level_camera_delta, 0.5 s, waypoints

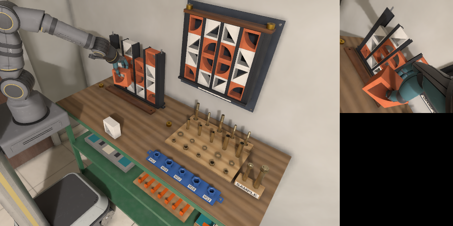R -212 543 975, 9 99 6, 43 -10 90, 24, tips 13 20 104, 18 57 105, 4 56 105. Base. Camera 1599, 3 63 78, 100 -4 0

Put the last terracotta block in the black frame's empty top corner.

R434373660501526500485t501509498i500492498m500498499 B500500500
